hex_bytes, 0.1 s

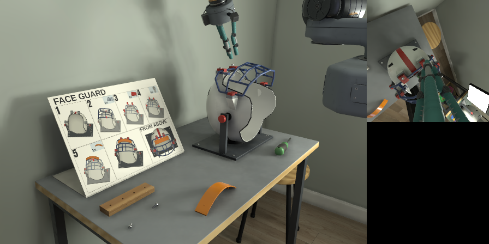R 190 121 1229, 32 91 27, 35 -38 86, 19. Camera 472, 0 31 95, 100 0 0

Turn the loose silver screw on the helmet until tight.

7F881081686586660ED94
